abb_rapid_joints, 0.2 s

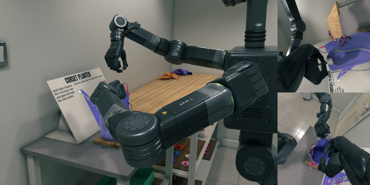R joints 96 9 -57 48 97 -107 -38, 533 -52 299, -23 -18 -96, 2 98 -19, 6, tips 18 32 106, 18 63 108, 6 43 74, -10 41 66, -22 39 60. L joints 65 52 -65 103 129 -30 -128, 534 73 213, 78 -53 -34, 52 84 -13, 0, tips 17 -38 104, 19 -52 107, 7 -45 63, -10 -43 56, -22 -41 51. Torso joints 272. Base. Camera 13 965 500, 39 -89 -25, -92 -40 1
T_ROB_R: MoveAbsJ [95.9,9.2,-56.5,47.8,96.7,-107.1,-38.1], vmax, fine, tool0;
T_ROB_R: g_MoveTo 5.8;
T_ROB_R: Set_thumb [18.0,32.1,106.3];
T_ROB_R: Set_index [18.1,62.6,108.3];
T_ROB_R: Set_middle [6.4,43.4,73.9];
T_ROB_R: Set_ring [-10.2,40.6,66.3];
T_ROB_R: Set_little [-21.7,38.9,59.7];
T_ROB_L: MoveAbsJ [64.7,51.9,-64.5,103.4,129.2,-30.0,-128.2], vmax, fine, tool0;
T_ROB_L: g_MoveTo 0.0;
T_ROB_L: Set_thumb [17.3,-37.9,104.5];
T_ROB_L: Set_index [19.1,-52.3,107.0];
T_ROB_L: Set_middle [6.8,-44.8,63.0];
T_ROB_L: Set_ring [-10.2,-42.8,56.2];
T_ROB_L: Set_little [-21.6,-41.4,51.0];
Set_torso [271.6];
Set_base [0.0,0.0,0.0];

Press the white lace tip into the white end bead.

T_ROB_R: MoveAbsJ [96.0,9.1,-56.5,47.5,96.6,-107.1,-38.2], vmax, fine, tool0;
T_ROB_R: g_MoveTo 6.0;
T_ROB_R: Set_index [18.1,62.5,108.2];
T_ROB_R: Set_middle [6.4,43.8,73.3];
T_ROB_R: Set_ring [-10.2,40.7,65.8];
T_ROB_R: Set_little [-21.4,38.9,59.8];
T_ROB_L: MoveAbsJ [64.1,51.7,-64.4,103.1,129.4,-30.2,-128.8], vmax, fine, tool0;
T_ROB_L: Set_thumb [23.5,-55.2,95.4];
T_ROB_L: Set_index [24.4,-33.5,91.4];
T_ROB_L: Set_middle [6.8,-44.8,62.9];
T_ROB_L: Set_ring [-10.3,-43.1,56.0];
T_ROB_L: Set_little [-21.1,-41.3,51.8];
